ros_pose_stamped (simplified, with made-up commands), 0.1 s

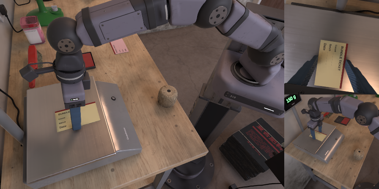R 444 -467 119, 11 -11 -99, -71 -71 0, 75. Camera 651 -177 612, -59 -21 -78, -41 91 6
pose: {position: {x: 0.4445, y: -0.4665, z: 0.1188}, orientation: {x: 0.921, y: -0.380, z: 0.074, w: 0.031}}
gripper: {position: 0.0753}

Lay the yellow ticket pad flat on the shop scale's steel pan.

pose: {position: {x: 0.4442, y: -0.4666, z: 0.1178}, orientation: {x: 0.921, y: -0.380, z: 0.074, w: 0.030}}
gripper: {position: 0.0705}
